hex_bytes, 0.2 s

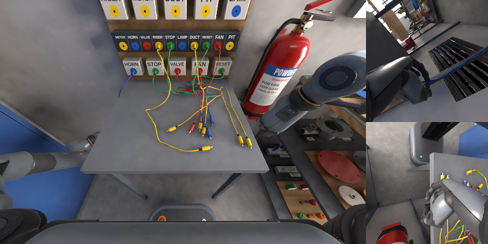R 307 327 280, 29 72 63, -63 64 -44, 6, tips 17 30 108, 25 63 109, 6 44 75, -13 40 67. L -404 594 471, 11 13 98, -99 3 11, 0, tips 18 -38 108, 24 -53 109, 6 -45 64, -14 -43 56. Base. Head 0 50. Camera 1132, 0 76 65, 100 0 0

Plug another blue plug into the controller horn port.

800800800800800800EEE8008008008008008008008008008008008007ED8217FA800800800FFF800800800800800800800800800800800800800800800800800
